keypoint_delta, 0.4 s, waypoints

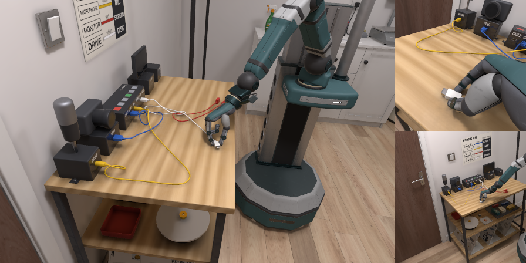R 91 511 712, 4 87 -49, -100 -1 -9, 4, tips 15 33 124, 16 61 126, 7 44 65. Base. Camera 525, 3 55 83, 100 -5 0

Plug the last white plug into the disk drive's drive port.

R518531533462447432471447442t501505499i501494498m500500502 B500500500
